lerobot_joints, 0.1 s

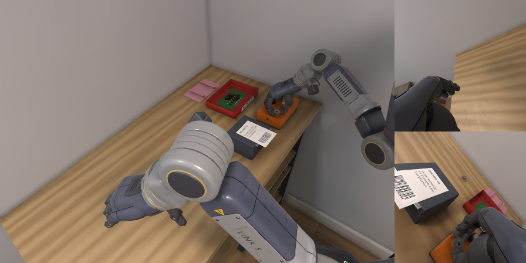R joints 4 -2 52 107 31 -84 -52, 332 -413 72, -1 0 -100, 100 -2 -1, 18, tips 14 32 124, 23 65 125, 6 65 125, -10 41 63, -21 39 57. L joints -4 42 -3 99 -2 -104 6, 553 155 277, 0 0 -100, -100 0 0, 96, tips 15 12 123, 21 -106 124, 4 -106 125, -13 -107 122, -28 -104 102. Torso joints 698. Base. Camera 377 324 697, 25 -66 -71, -96 -27 -9
{"right_j1.pos": 3.8, "right_j2.pos": -1.9, "right_j3.pos": 52.4, "right_j4.pos": 107.2, "right_j5.pos": 30.6, "right_j6.pos": -83.9, "right_j7.pos": -51.7, "right_grip.pos": 18, "right_thumb_x.pos": 14.0, "right_thumb_y.pos": 32.0, "right_thumb_z.pos": 123.6, "right_index_x.pos": 23.5, "right_index_y.pos": 64.7, "right_index_z.pos": 125.4, "right_middle_x.pos": 5.9, "right_middle_y.pos": 64.5, "right_middle_z.pos": 124.7, "right_ring_x.pos": -10.2, "right_ring_y.pos": 40.6, "right_ring_z.pos": 62.8, "right_little_x.pos": -21.0, "right_little_y.pos": 39.2, "right_little_z.pos": 56.8, "left_j1.pos": -3.9, "left_j2.pos": 41.5, "left_j3.pos": -3.4, "left_j4.pos": 99.0, "left_j5.pos": -2.1, "left_j6.pos": -103.7, "left_j7.pos": 6.0, "left_grip.pos": 100, "left_thumb_x.pos": 15.0, "left_thumb_y.pos": 12.0, "left_thumb_z.pos": 123.1, "left_index_x.pos": 21.1, "left_index_y.pos": -105.7, "left_index_z.pos": 124.2, "left_middle_x.pos": 4.0, "left_middle_y.pos": -106.2, "left_middle_z.pos": 125.3, "left_ring_x.pos": -12.6, "left_ring_y.pos": -106.9, "left_ring_z.pos": 121.5, "left_little_x.pos": -28.2, "left_little_y.pos": -104.4, "left_little_z.pos": 102.2, "t1.pos": 698.3, "forward.pos": 0.0, "left.pos": 0.0, "turn_left.pos": 0.0}

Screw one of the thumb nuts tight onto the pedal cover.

{"right_j1.pos": 5.6, "right_j2.pos": -11.0, "right_j3.pos": 39.1, "right_j4.pos": 113.2, "right_j5.pos": 19.0, "right_j6.pos": -69.7, "right_j7.pos": -19.1, "right_grip.pos": 2, "right_thumb_x.pos": 17.0, "right_thumb_y.pos": 40.9, "right_thumb_z.pos": 120.7, "right_index_x.pos": 22.6, "right_index_y.pos": 57.1, "right_index_z.pos": 123.4, "right_middle_x.pos": 5.9, "right_middle_y.pos": 59.9, "right_middle_z.pos": 122.7, "right_ring_x.pos": -9.9, "right_ring_y.pos": 40.6, "right_ring_z.pos": 60.5, "right_little_x.pos": -20.0, "right_little_y.pos": 39.2, "right_little_z.pos": 54.3, "left_j1.pos": -3.8, "left_j2.pos": 41.8, "left_j3.pos": -3.4, "left_j4.pos": 98.8, "left_j5.pos": -2.1, "left_j6.pos": -103.8, "left_j7.pos": 5.9, "left_grip.pos": 100, "left_thumb_x.pos": 15.0, "left_thumb_y.pos": 12.0, "left_thumb_z.pos": 123.1, "left_index_x.pos": 21.1, "left_index_y.pos": -105.7, "left_index_z.pos": 124.2, "left_middle_x.pos": 4.0, "left_middle_y.pos": -106.2, "left_middle_z.pos": 125.3, "left_ring_x.pos": -12.6, "left_ring_y.pos": -106.9, "left_ring_z.pos": 121.5, "left_little_x.pos": -28.2, "left_little_y.pos": -104.4, "left_little_z.pos": 102.2, "t1.pos": 696.9, "forward.pos": -0.1, "left.pos": 0.0, "turn_left.pos": 0.0}
